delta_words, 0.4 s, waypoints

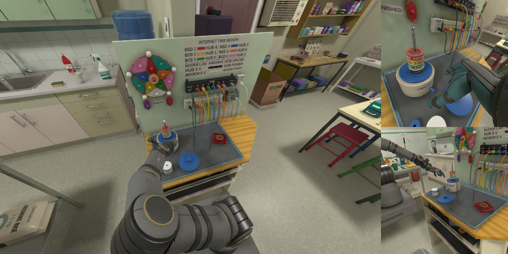R -123 587 455, -37 85 38, 73 1 68, 49, tips 13 -3 104, 13 81 105, 6 37 62. Base. Head -18 44. Camera 766, 0 69 72, 100 0 0

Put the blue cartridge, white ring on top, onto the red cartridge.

R left 3 down 81 near 78 cw 3 close 1i500500500m500500499 B500500500 E501500
